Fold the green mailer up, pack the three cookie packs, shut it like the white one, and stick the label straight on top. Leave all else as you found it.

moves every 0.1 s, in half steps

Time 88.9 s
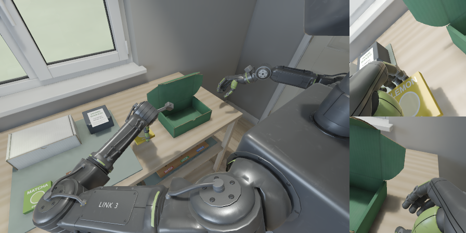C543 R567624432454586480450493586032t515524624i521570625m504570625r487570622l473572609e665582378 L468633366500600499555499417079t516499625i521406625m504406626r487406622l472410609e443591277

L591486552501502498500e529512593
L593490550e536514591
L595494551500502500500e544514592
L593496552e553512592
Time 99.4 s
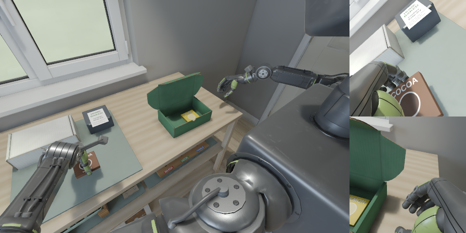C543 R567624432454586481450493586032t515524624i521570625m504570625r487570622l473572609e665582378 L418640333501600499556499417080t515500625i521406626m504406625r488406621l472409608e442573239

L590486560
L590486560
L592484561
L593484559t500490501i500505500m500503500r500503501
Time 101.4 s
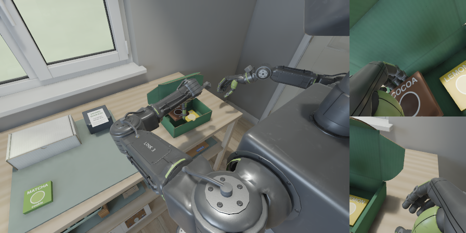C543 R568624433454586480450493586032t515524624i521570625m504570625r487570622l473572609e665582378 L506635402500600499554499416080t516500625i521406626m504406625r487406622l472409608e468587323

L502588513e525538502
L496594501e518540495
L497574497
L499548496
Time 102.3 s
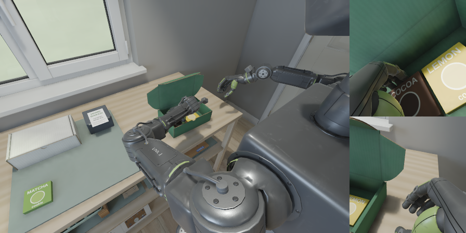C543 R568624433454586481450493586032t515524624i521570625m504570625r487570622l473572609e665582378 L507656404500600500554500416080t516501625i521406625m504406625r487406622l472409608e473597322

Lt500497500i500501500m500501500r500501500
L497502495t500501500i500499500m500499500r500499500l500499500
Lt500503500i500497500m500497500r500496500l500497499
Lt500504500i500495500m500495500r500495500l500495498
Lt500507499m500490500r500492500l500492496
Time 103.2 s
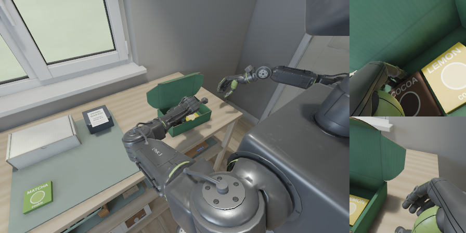C543 R568624432454586481450493586032t515524624i521570625m504570625r487570622l473572609e665582378 L507656404500600500554500416096t516510624i521397625m504396625r487397622l473400605e473597322

Lm499497500l499498499
Lm499498500
L497494495m499499500
L501456492m500501500
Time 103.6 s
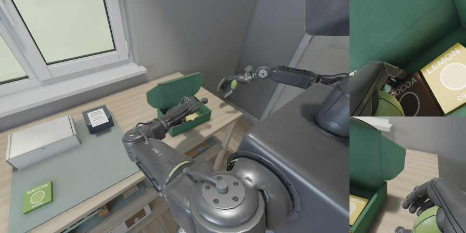C543 R568624433454586481450493586032t515524624i521570625m504570625r487570622l473572609e665582378 L507656404500600500554500416096t515509624i521398625m504393625r487397622l472399604e473597322

L504412487m500503500
L506392481m501503500e479450508
L507398473m500503500e478452504
L498428447t500502500e467468485
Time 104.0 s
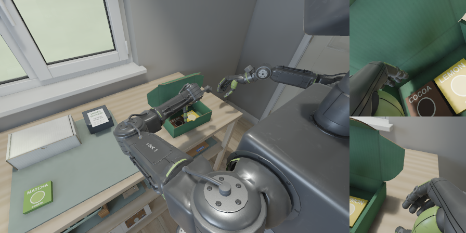C543 R567624433454586480450493586032t515524624i521570625m504570625r487570622l473572609e665582378 L508639402500600500554500416096t515507624i521398625m504396625r487397622l472399604e468588323

L485458422m500501500
L460482414
L437494421
L420500429e437496419
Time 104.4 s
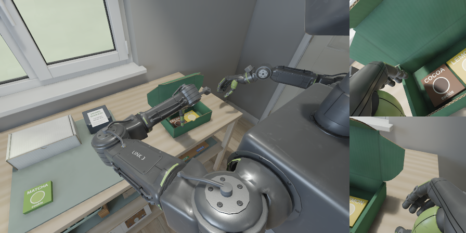C543 R568624432454586480450493586032t515524624i521570625m504570625r487570622l473572609e665582378 L502631386500600499554500416096t515509624i521398625m504397625r487397622l472399604e457587311

L412502434t500503499i500497499m500497500r500496500l500496498e440490412
L406502439e445488407
L406502439500498500500i500497499m500497500e453488403
L407500437e462486402
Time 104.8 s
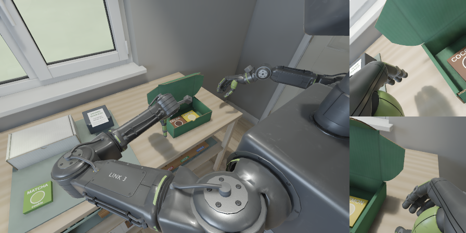C543 R567624432454586480450493586032t515524624i521570625m504570625r487570622l473572609e665582378 L481631371500600499554499416096t514512623i521395624m504394625r487393622l472396602e445584290

L409500438500498500500e470484402
L409502438500498500500e477482400
L409502438500498500500e483480400
L409502438500498500500e490476405
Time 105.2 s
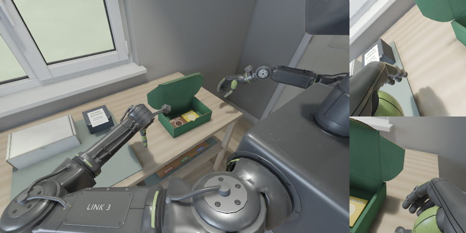C543 R567624432454586480450493586032t515524624i521570625m504570625r487570622l473572609e665582378 L461632358501600499555499417096t515512623i521394624m504394625r487393622l472395602e439580268

L407502437500496500500
L407502437
L409502438500498500500
L408502439500498500500
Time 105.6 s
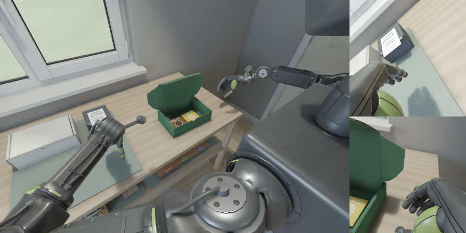C543 R567624432454586481450493586032t515524624i521570625m504570625r487570622l473572609e665582378 L441633344501600499557499418096t515512623i521394624m504394625r487393622l472395602e440575249

L408502439
L409502438499498502500
L409500438499496502500
L409500438
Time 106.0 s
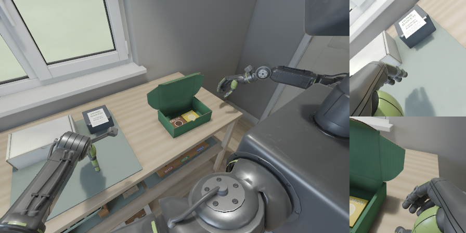C543 R567624432454586481450493586032t515524624i521570625m504570625r487570622l473572609e665582378 L421634331501600499558499419096t515512623i521394624m504394625r487393622l472395602e443571237

L410502438500498500500
L410502438502498501500
L409500438502498501500
L409502438500496500500
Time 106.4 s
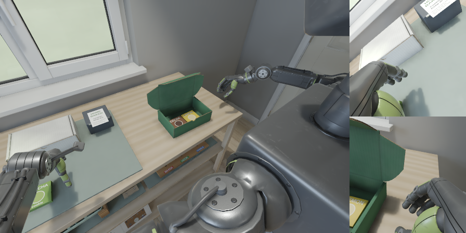C543 R567624432454586481450493586032t515524624i521570625m504570625r487570622l473572609e665582378 L401634318501600500560499420096t515512623i521394624m504394625r487393622l472395602e445569231

L410502438
L410502440499498502500
L417500444
L450500465
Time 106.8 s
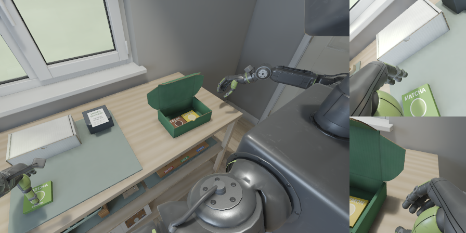C543 R567624432454586481450493586032t515524624i521570625m504570625r487570622l473572609e665582378 L382635305501600499561499421096t515512623i521394624m504394625r487393622l472395602e445570231

L483498486
hold
hold
hold
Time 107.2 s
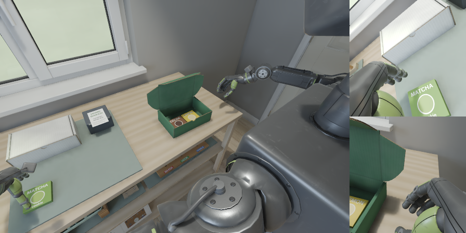C543 R567624432454586481450493586032t515524624i521570625m504570625r487570622l473572609e665582378 L379635303501600499561499421096t515512623i521394624m504394625r487393622l472395602e445570232

hold
L496534507500508500500e491508520
L491568514500518500500e485518539
L491574516500518500500e486530544
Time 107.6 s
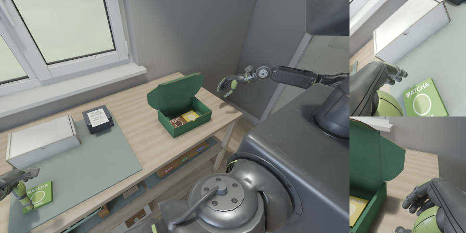C543 R567624432454586481450493586032t515524624i521570625m504570625r487570622l473572609e665582378 L379640304501600499558499418096t515512623i521394624m504394625r487393622l472395602e443572236

L493562510499514502500
L497552503499508502500
L500536500
L503518499
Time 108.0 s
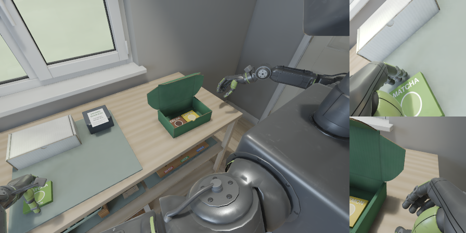C543 R567624432454586481450493586032t515524624i521570625m504570625r487570622l473572609e665582378 L377654306500600499550499413096t515512623i521394624m504394625r487393622l472395602e442578242

hold
hold
Lt500490501i500505501m500506500r500506500l500504502
Li500512501m500512500r500512500l500509505
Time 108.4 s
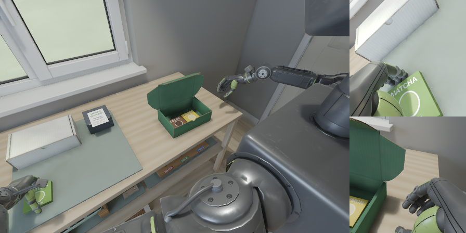C543 R567624432454586481450493586032t515524624i521570625m504570625r487570622l473572609e665582378 L377655306500600499550499413095t515507624i521398625m504396625r487397622l472398603e442578242

Li500513501m500512500r500511500
Lt500494500i500505500m500505500r500504500l500506503
Lt500498500i500499500m500505500r500504500
Lt500495501i500502500m500501500r500506500l500504502
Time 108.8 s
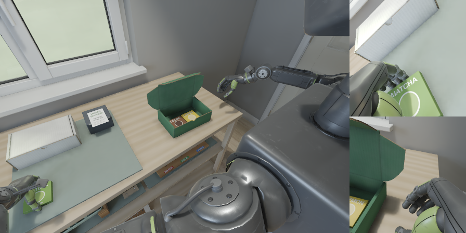C543 R567624432454586481450493586032t515524624i521570625m504570625r487570622l473572609e665582378 L377655306500600499550499413084t515502624i521404625m504403625r487405622l472405607e442578242

Lt500492501i500507500m500503500r501500500
Lt500487502i500508501m500503501r501501500
Lt500486501m500504501r500501500
Lm500505501l500501500
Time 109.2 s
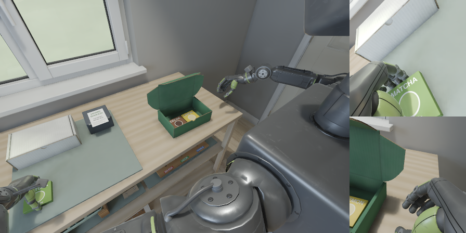C543 R567624432454586481450493586032t515524624i521570625m504570625r487570622l473572609e665582378 L377655306500600499550499413080t515499625i522405625m504403625r487404622l472408608e442578242

L501500498i499508501m500505500
Li499509501r500503500
hold
L501492498
L504458499
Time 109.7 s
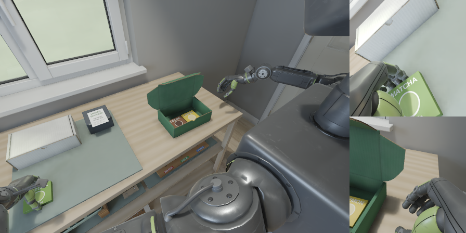C543 R567624432454586481450493586032t515524624i521570625m504570625r487570622l473572609e665582378 L377655306500600499550499413079t515499625i521406625m504405625r487405621l472409608e442578242

L511424506
L532424518
L558446535
L577468549
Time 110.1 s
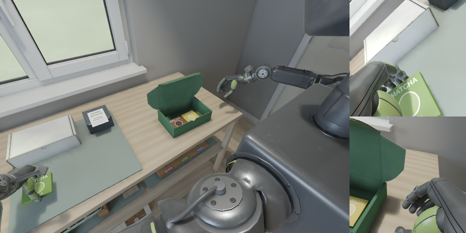C543 R567624432454586481450493586032t515524624i521570625m504570625r487570622l473572609e665582378 L382643309500600499550499414079t515500625i521406626m504405625r487405621l472409608e443572236

L585482556m501502500r500503500
L589490557
L589490557501498498500
L589488557
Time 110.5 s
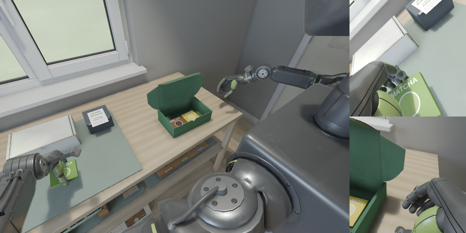C543 R567624432454586481450493586032t515524624i521570625m504570625r487570622l473572609e665582378 L402639323500600498551499414079t515500625i521406626m504405625r487406621l472409608e443571235

L588486559e491498520
L589488557e490504531
L589490557501498498500e490508532
L589492556
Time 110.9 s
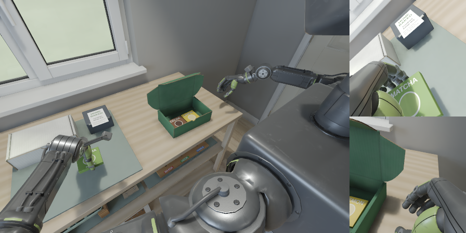C543 R567624432454586481450493586032t515524624i521570625m504570625r487570622l473572609e665582378 L419637334500600499551499414079t515500625i521406626m504405625r487406621l472409608e441572241

L589490557
L591488558
L591490556500498500500
L589490556
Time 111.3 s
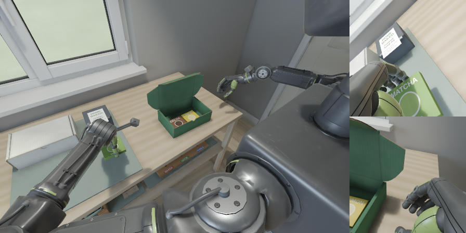C543 R567624432454586481450493586032t515524624i521570625m504570625r487570622l473572609e665582378 L438635347501600499552499414079t515500625i521406626m504405625r487406621l472409608e439576253

L587488557
L587488557
L589488556501498498500e507514590
L590490554e513514592
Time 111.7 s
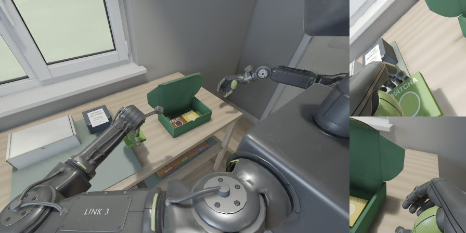C543 R567624432454586481450493586032t515524624i521570625m504570625r487570622l473572609e665582378 L457633360500600499553499415079t515500625i521406626m504405625r487406621l472409608e439580271

L590492554500500500500e520514596
L591494552e526512596
L594494548
L592496546i501507501m499502500r500504501
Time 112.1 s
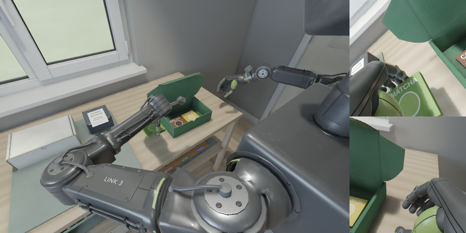C543 R567624433454586480450493586032t515524624i521570625m504570625r487570622l473572609e665582378 L479632373500600499553499415079t515500625i521406626m504405625r487406621l472409608e445583291

L592498548
L586496554
L579498561r501502500e559502586
L572498571e564496583
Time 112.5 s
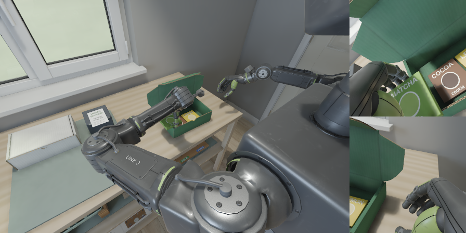C543 R568624433454586481450493586032t515524624i521570625m504570625r487570622l473572609e665582378 L496632384500600499553499415079t515500625i522406626m503405625r487406622l472409608e456586311

L568498578e571496579
L563498579e576496572
L559502577e578496565
L545524563
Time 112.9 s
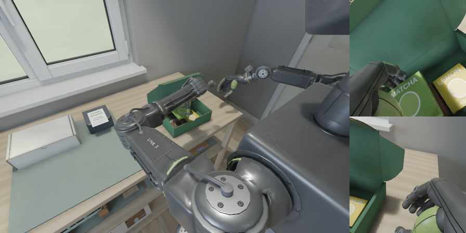C543 R568624433454586481450493586032t515524624i521570625m504570625r487570622l473572609e665582378 L512632403500600499553499415079t515500625i522406626m503405625r488406622l472409608e472585326

L530548545
L512574523
L500584506
L495570496
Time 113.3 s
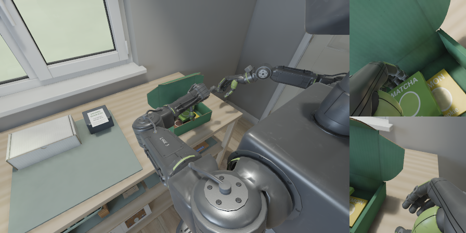C543 R568624433454586481450493586032t515524624i521570625m504570625r487570622l473572609e665582378 L517647410500600499553499415079t515500625i522406626m503405625r488406622l472409608e481592329

L497546497e509518497
L499520497
L499504497
hold
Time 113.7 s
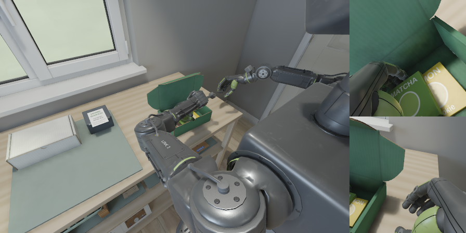C543 R567624432454586481450493586032t515524624i521570625m504570625r487570622l473572609e665582378 L516653410500600499553500415079t515500625i522406626m503405625r488406622l472409608e481594329

hold
L499502496498498499500t500494500i500504500m500501500r500501500
Lt500499500i500500501m500500501r500500501
Lt500502500i500498500m500498500r500498500l500498500
Lt500504500i500496500m500496500r500496500l500496499
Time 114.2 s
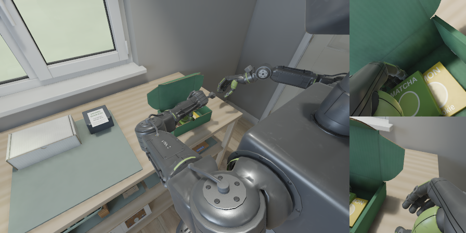C543 R568624433454586480450493586032t515524624i521570625m504570625r487570622l473572609e665582378 L516653410500600499554499416082t515501624i522404626m503404626r488404622l472408608e482594329

Lt500508500i500493499m500492499r500493499l500490496
L499498497t500508499i499493499m500494500r500493500l500490495
Li499497500m501497500r500496500l500493497
Lt500501500
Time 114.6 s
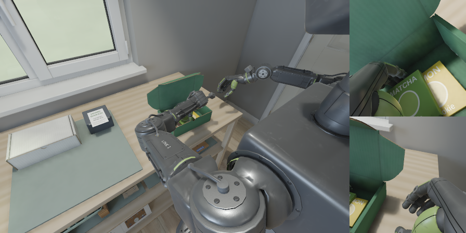C543 R567624433454586480450493586032t515524624i521570625m504570625r487570622l473572609e665582378 L516653410500600499554499416096t515510624i521397625m503397625r488397622l473399604e482594329

Lt500499500
hold
L502474494
L506434489l500501500
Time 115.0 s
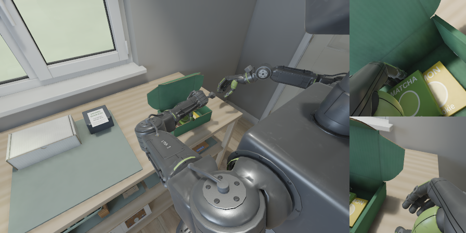C543 R567624433454586480450493586032t515524624i521570625m504570625r487570622l473572609e665582378 L517652410500600499554499416096t515509624i521398625m504397625r488397622l472397603e481594329

L503408484503500499500
L501406477l500501501e474458502
L489420461506500494500l500501501e455470484
L473442439515500486500e427492452
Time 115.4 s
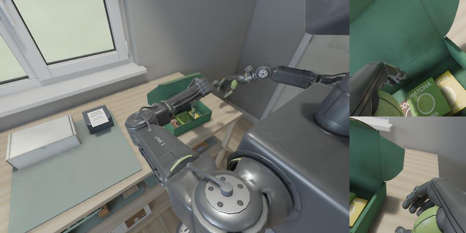C543 R568624433454586480450493586032t515524624i521570625m504570625r487570622l473572609e665582378 L517635406501600501554500416096t515509624i521398625m504397625r488397622l472398603e474586327

L457462424519500481500l500499500
L448472421520498477500
R491492510496502505500 L440476431520496475500t500485501i500510500m500512500r500512500l500507503
R477482533489506515500 L430476442520496475500l500510505
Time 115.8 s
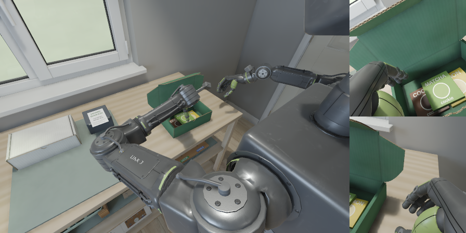C543 R567624433453586480450493587032t515524624i521570625m504570625r487570622l473572609e664583378 L508627392516598515555504417096t515508624i521398626m504398625r488397622l473399604e456590308

R466478548484510524500 L424478455519494472500t500487500i500510499m500511500r500511500l500511504e440506391
R460476552483510526500 L419480464517492472500t500490500i500509500m500512500r500511500l500512502e450498392
R459474550483510526500 L415480469516492469500t500488500i500512500m500512500r500512500l500513501
R459472550483510526500 L416478474518492470500t500487500i500512500m500512500r500512500l500512500
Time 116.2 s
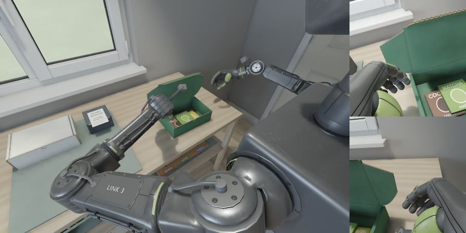C543 R558618444436572473458496591032t515524624i521570625m504570625r487570622l473572609e654596382 L490621383536588531561503421058t515489625i521415626m504417626r488416622l473418610e445590284

R461474551483510526500 L419480485519492472500t500490500i500511500m500512500r500512500l500510500
R461474551483510526500 L424482501519492472500t500499500i500504500m500504500r500506500l500502500
R469480538488508519500 L432484523519492472500t500497499i500503499m500502499r500506500l500502500
R486490517495504509500 L438486543520492475500t500497500i500505500m500504500l500501500
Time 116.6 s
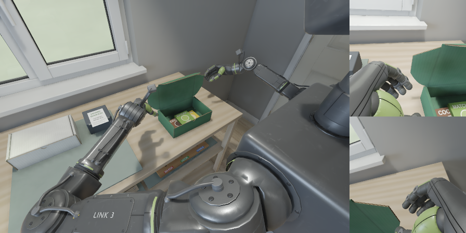C543 R550613454423557470464500593032t515524624i521570625m504570625r487570622l473572609e642603387 L476618383550575543565501424041t515481625i521424626m504426626r488426622l473425610e442590270

L443486562522492476500r500503500e504508520
L448488572522492476500t500497500i500504500
L459490556519494481500t500496499
L481494528t500499500
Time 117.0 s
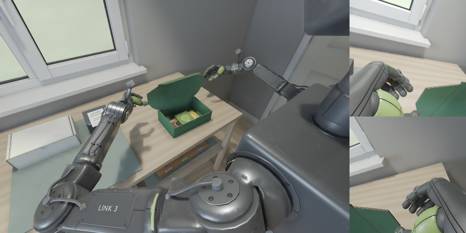C543 R549613455422555471465500594032t515524624i521570625m504570625r487570622l473572609e641603387 L463615398560556558570500428032t515476624i521430625m504430626r488429622l473427610e444592276

hold
R499496496
hold
hold
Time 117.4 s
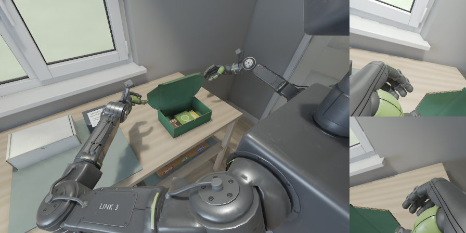C543 R549613455422555471465500594032t515524624i521570625m504570625r487570622l473572609e641603387 L463615399560555559570500428032t515476624i521430625m504430626r488429622l473427610e444593277

hold
R501496496
hold
R502496494
R501496496
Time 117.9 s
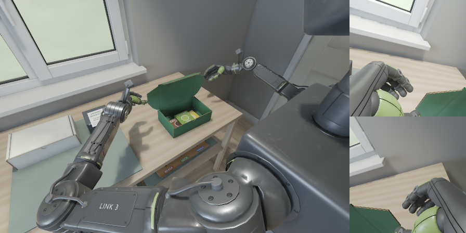C543 R550613455422555471465500594032t515524624i521570625m504570625r487570622l473572609e642603387 L463615399560555558570500428032t515476624i521430625m504430626r488429622l473427610e444593277

hold
Rt500502500i500497500m500498500r500497500l500498500 Lt500497500i500501500m500503500r500503500l499501500
R485498489t500504500i500495500m500495500r500495500l500495500 L514498509501502498500t500495500i500504500m500505500r500505500l499504500
R463496478500498500500t500504500 L535498523501504498500
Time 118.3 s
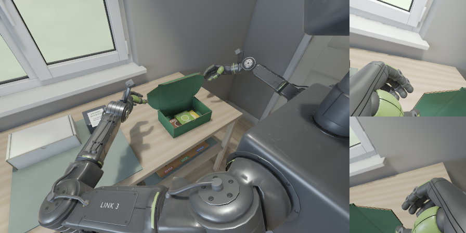C543 R547612454422555470465500594026t515526624i521567625m504567625r487567622l473569609e642603387 L465615400561554558569500428025t515473624i521432625m504434626r488433622l472429610e444593278

R450496472500496500500t500501500i500499500m501500500 L547496532500504500500t500497500i500504500l500505500
R448496471500496500500t500505499i500497499m500499500 L546496533498504499500t500496499i500501500m500502499
R463496478t500499500i500499500 L533496523t500499500m499500500
R485496489500498500500t500505499i500497499 Li500501500
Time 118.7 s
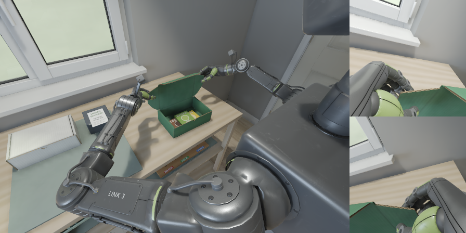C543 R538612449422555468463500593021t515529624i521564625m504565625r487565622l473567609e637605388 L473614407562555556567499426020t515470624i521434625m504435625r488434622l472433610e447595286

Rt501509498i500495499m500497499
Rt500499500i500500501m500499500r500499500l500499500 Lt500499500m500503500r500503500l500503500
Rt500501501i500498501m500496500r500495500l500495500 L501498498t500495500i500504500m501505500r500505500l500506500
Ri500497501m500496501l500494500 Lm501506500r500506500l500506500
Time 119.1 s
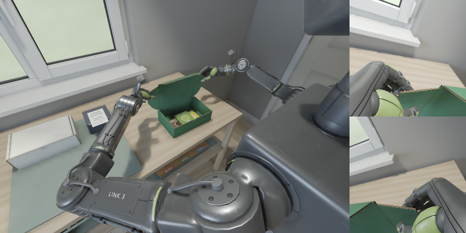C543 R538612449423555468462500593016t515531624i521562626m504563625r487563622l473564610e637605388 L473614407562555556567499426015t515468624i521437625m504439625r488438622l472437610e447595286

Ri500494500m500496500r500495500l500494500 Lt500496500i500504500m500505500r500506500l500506500
Rt500503500i500494500m500495500r500495500l500494500 Lt500496500i500504500m500505500r500506500l500506500
Rt500504500i500494500m500495500r500495500l500494500 Lt500496500i500504500m500505500r500506500l500506500
Ri500494500m500495500r500494500l500494500 Lt500496500i500504500m500506500r500500499l500506500
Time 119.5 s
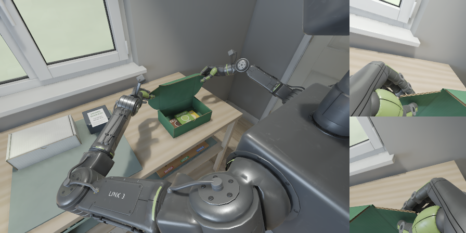C543 R538612449423555468462500593006t515535624i521555626m504557625r487557622l472557610e637605388 L473614407562555556567499426005t515464625i521442625m504445626r488444622l472444610e447595286

Rt500504500i500495499m500495500r500494500l500495500 Lt500495500i500505500m500505500
Rt499504500m500495500r500500499 Lt500500499i500505500m500502500
Rt500501500m500500499r500498499l500496500 Lt500501500i500505500m500501499
Rt500506498i500496499m500500499r501498499l500496500 Lt500496499i500501500m500503499l500503500
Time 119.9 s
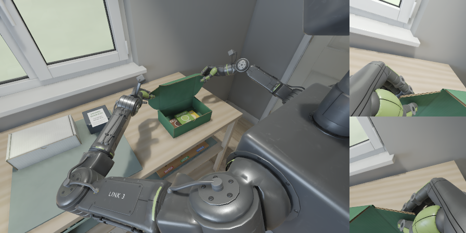C543 R539612449423555468462500592001t515536625i521552625m504553626r487555622l472552610e637605388 L473614407562555556567499426002t515464625i521447625m504446626r488442621l472447610e447595286

Rt501511496i500493498m500498498r501498500 Lt501489497i500502498m500504498
Rt501514495i499492497r501498499 Lt501484495i500504497m500506497
Ri499492497r500497499 Lt501484495i500505498m501507497r500501500
Ri499491497m501496499 L499498496
R502498494500512500500r500498499 L502500492500490500500
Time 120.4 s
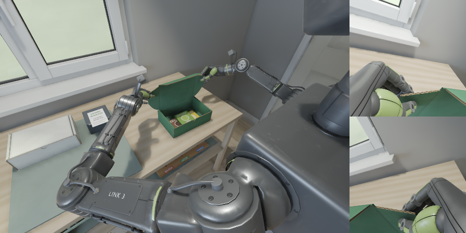C543 R538612449423555468462500592000t515538624i521551626m504553625r487554622l472549610e637605388 L473614407562555556567499426000t515460624i521447625m504446627r488442621l472450610e447595286

R506498489500526500500r500497499 L507500490500476500500t501487495i499506497m500508496
R505498483501534498500 L511500487500466500500r500501500
R504498482500538500500 L511500487500462500500e527544507
R502498482500538500500 L510500488500462500500e529538513
